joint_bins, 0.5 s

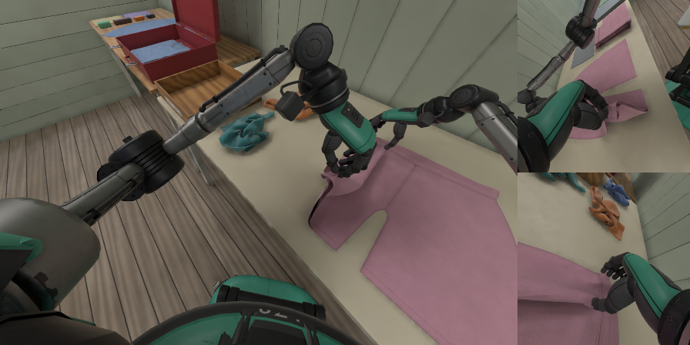R joints 58 44 -38 71 74 -65 -30, 640 -298 46, 1 0 -100, 79 61 1, 56, tips 14 11 124, 21 83 125, 3 83 125, -13 83 122, -27 85 109. L joints 70 13 -54 101 85 -90 -33, 385 -97 171, 1 0 -100, 34 94 0, 0, tips 15 -48 120, 18 -61 125, 5 -58 124, -12 -55 122, -27 -56 109. Torso joints 219. Base. Head 10 45. Camera 145 14 459, 58 12 -81, 17 -98 -3

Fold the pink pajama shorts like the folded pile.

120 127 128 123 130 134 119 150 128 128 128 128 128 128 128 128 128 128 128 128 128 128 128 128 128 128 128 128 128 128 0 128 128 128 128 128 128 128 128 128 128 128 128 128 128 128 128 128 128 128 128 128
